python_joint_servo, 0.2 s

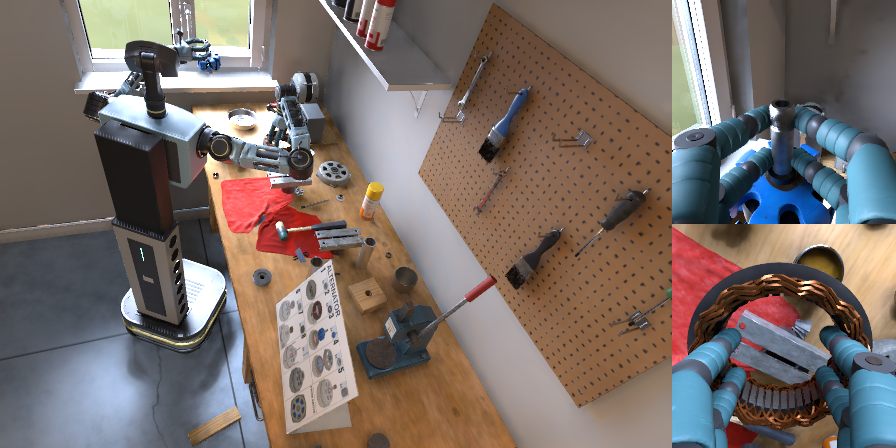R joints -40 91 64 125 104 -108 63, 350 -359 215, 1 0 -100, 91 -42 1, 59, tips 18 -40 137, 19 35 138, -19 34 139, -19 -40 138. L joints 46 26 -22 128 -146 62 -68, 545 60 406, 82 -57 -1, -57 -82 0, 8, tips 18 11 130, 19 -13 131, -19 -14 131, -19 12 130. Torso joints 729. Base. Camera -1021 -754 1281, 69 4 -72, 25 -95 19
right.servo_j([-0.699, 1.584, 1.116, 2.175, 1.818, -1.893, 1.094])
right.gripper.move(0.059)
right.move_thumb(0.018, -0.040, 0.137)
right.move_index(0.019, 0.035, 0.138)
right.move_middle(-0.019, 0.034, 0.139)
right.move_ring(-0.019, -0.040, 0.138)
left.servo_j([0.807, 0.456, -0.385, 2.240, -2.540, 1.087, -1.185])
left.gripper.move(0.008)
left.move_thumb(0.018, 0.011, 0.130)
left.move_index(0.019, -0.013, 0.131)
left.move_middle(-0.019, -0.014, 0.131)
left.move_ring(-0.019, 0.012, 0.130)
torso.move(0.729)
base.move(0.000, 0.000, 0.000)

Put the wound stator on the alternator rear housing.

right.servo_j([-0.691, 1.579, 1.124, 2.176, 1.824, -1.907, 1.094])
right.gripper.move(0.112)
right.move_thumb(0.031, -0.094, 0.111)
right.move_index(0.019, 0.104, 0.103)
right.move_middle(-0.019, 0.104, 0.103)
right.move_ring(-0.019, -0.103, 0.102)
left.servo_j([0.809, 0.456, -0.381, 2.248, -2.542, 1.088, -1.182])
left.gripper.move(0.000)
left.move_thumb(0.019, -0.011, 0.118)
left.move_index(0.019, 0.022, 0.108)
left.move_middle(-0.019, 0.022, 0.108)
left.move_ring(-0.019, -0.021, 0.109)
torso.move(0.730)
